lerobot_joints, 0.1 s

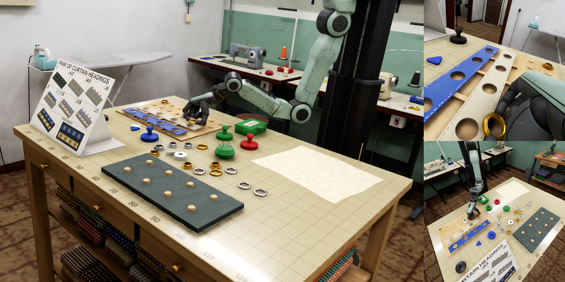R joints 19 8 111 -16 -78 55, 612 -214 15, 37 13 -92, 36 -93 1, 23, tips 22 26 129, 22 85 130, 8 53 90, -14 48 79. Torso joints 652. Base. Camera 1356 1239 595, -47 -80 -37, -87 48 7
{"j1.pos": 19.3, "j2.pos": 7.7, "j3.pos": 110.7, "j4.pos": -15.7, "j5.pos": -77.9, "j6.pos": 54.9, "grip.pos": 20, "thumb_x.pos": 22.1, "thumb_y.pos": 26.1, "thumb_z.pos": 128.9, "index_x.pos": 22.5, "index_y.pos": 84.7, "index_z.pos": 130.2, "middle_x.pos": 8.2, "middle_y.pos": 52.6, "middle_z.pos": 89.9, "ring_x.pos": -13.9, "ring_y.pos": 48.5, "ring_z.pos": 79.4, "t1.pos": 651.9, "forward.pos": 0.0, "left.pos": 0.0, "turn_left.pos": 0.0}

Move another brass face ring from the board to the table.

{"j1.pos": 19.3, "j2.pos": 7.7, "j3.pos": 110.6, "j4.pos": -15.7, "j5.pos": -77.9, "j6.pos": 54.9, "grip.pos": 20, "thumb_x.pos": 22.1, "thumb_y.pos": 26.5, "thumb_z.pos": 128.5, "index_x.pos": 22.6, "index_y.pos": 83.9, "index_z.pos": 130.3, "middle_x.pos": 8.2, "middle_y.pos": 52.6, "middle_z.pos": 90.0, "ring_x.pos": -13.9, "ring_y.pos": 48.5, "ring_z.pos": 79.5, "t1.pos": 651.9, "forward.pos": 0.2, "left.pos": 0.0, "turn_left.pos": 0.0}
